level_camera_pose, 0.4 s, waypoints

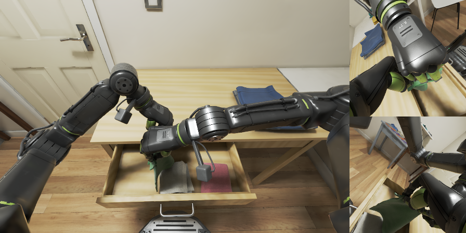R -71 413 196, -27 96 7, -96 -27 -1, 0, tips 14 34 124, 22 46 124, 7 48 125, -13 47 122, -28 49 109. L -57 416 271, -19 98 -8, -98 -19 0, 0, tips 16 -35 124, 21 -50 126, 2 -47 125, -13 -47 122, -28 -49 109. Base. Head 0 49. Camera 1347, 0 75 66, 100 0 0
R482603299473596507404473499000t500500500i500500500m500500500r500500500l500500500 L486604318481598492402481500000t500500500i500500500m500500500r500500500l500500500 B500500500 E500500

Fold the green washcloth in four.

R482606300474596507403474499000t505534484i496482490m499490494r500501500 L486606319t504462481i498522489m503509495
